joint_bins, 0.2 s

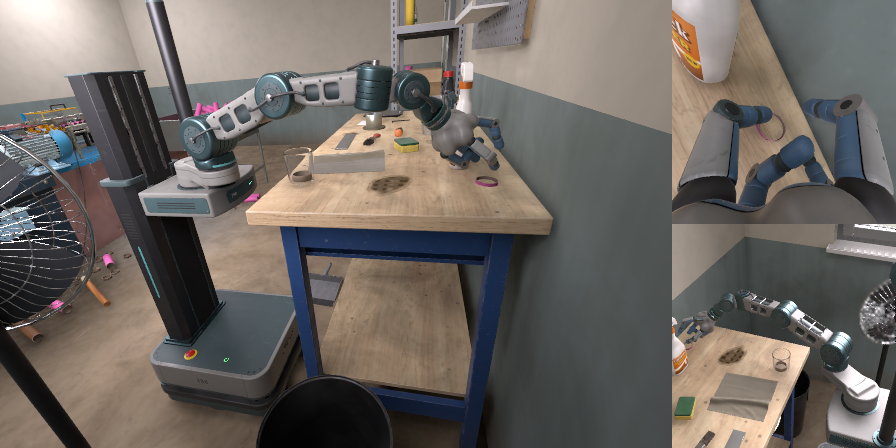R joints 35 -24 62 37 -32 35 84, 894 -62 960, 66 33 -67, 44 -90 0, 50, tips 0 -34 157, 48 0 158, 0 35 158, 23 0 105. Torso joints 540. Camera 747 -874 1195, -24 86 -44, 97 23 -8

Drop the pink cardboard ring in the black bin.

128 128 129 128 128 127 127 79 128 128 128 128 128 128 128 128 128 128 128 128 128
